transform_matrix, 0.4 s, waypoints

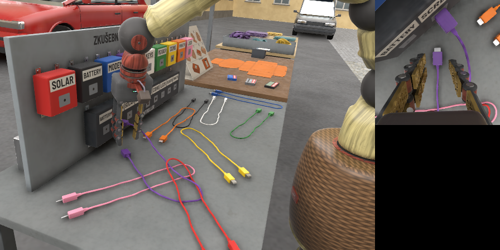R 728 79 74, 12 -18 -97, -81 -58 1, 40. Base. Camera 539 814 435, 3 -92 -39, -99 -7 8
matrix: 0.568 -0.813 0.125 0.728 -0.792 -0.582 -0.184 0.079 0.222 0.006 -0.975 0.074; gripper: 0.040
base: 0.000 0.000 0.000

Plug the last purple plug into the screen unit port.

matrix: 0.561 -0.819 0.124 0.728 -0.797 -0.574 -0.185 0.079 0.223 0.005 -0.975 0.065
